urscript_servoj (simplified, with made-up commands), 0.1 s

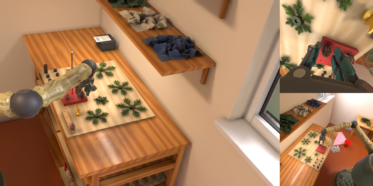R joints 108 24 69 88 -56 -66 -55, 785 61 896, -11 31 -94, -94 -34 0, 42. Torso joints 515. Camera 700 -1456 2084, 21 77 -61, 98 -18 12
servoj([1.8899, 0.4114, 1.2087, 1.5331, -0.9825, -1.1582, -0.9641])
rq_move(160)
set_torso([0.515])

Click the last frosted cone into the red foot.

servoj([1.9259, 0.4606, 1.2153, 1.5549, -0.9617, -1.1984, -0.9832])
